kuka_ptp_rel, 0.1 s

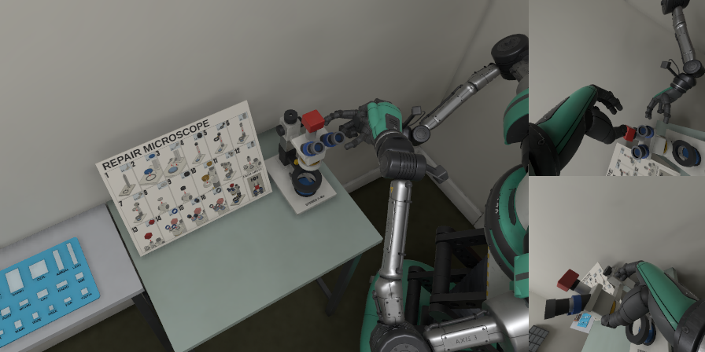R joints 22 76 -58 128 123 50 28, 486 -207 215, 71 71 0, 71 -71 1, 82, tips 15 -2 124, 24 95 126, 6 95 126, -10 40 66, -21 39 60. L joints 76 32 -49 119 78 -58 -16, 425 -81 412, 43 -40 -81, 5 91 -41, 29, tips 15 -25 124, 24 -69 126, 6 -69 126, -10 -40 66, -21 -39 60. Torso joints 278. Base. Camera 479 617 1229, 13 -52 -84, -96 -27 2

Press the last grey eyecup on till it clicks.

R: PTP_REL {A1 -1.46, A2 4.02, A3 -0.25, A4 0.41, A5 -2.74, A6 0.83, A7 5.09}
R: GRIP(82.6)
L: PTP_REL {A1 0.61, A2 0.14, A3 0.58, A4 0.29, A5 0.61, A6 -0.63, A7 0.49}
L: GRIP(33.7)
L: SET_thumb({thumb_x 0.0, thumb_y 1.6, thumb_z 0.0})
L: SET_index({index_x 0.0, index_y -1.1, index_z 0.0})
L: SET_middle({middle_x 0.0, middle_y -1.1, middle_z 0.0})
